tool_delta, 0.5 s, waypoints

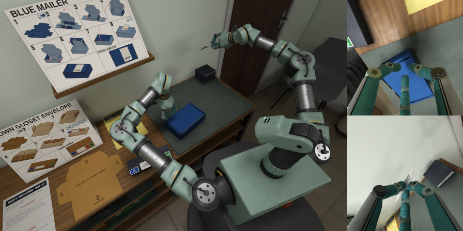R 212 521 991, -48 52 71, 30 85 -43, 0, tips 0 -7 146, 5 4 146, -5 4 146. L -83 719 598, 0 100 0, -68 0 73, 22, tips 0 19 147, 16 -9 147, -16 -10 147. Base. Camera 862, -5 77 64, 100 6 0

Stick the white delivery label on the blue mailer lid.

R403463420484498497522t500521486i476485479m524485480 L500500500500500500501t500500500i500500500m500500500 B500500500
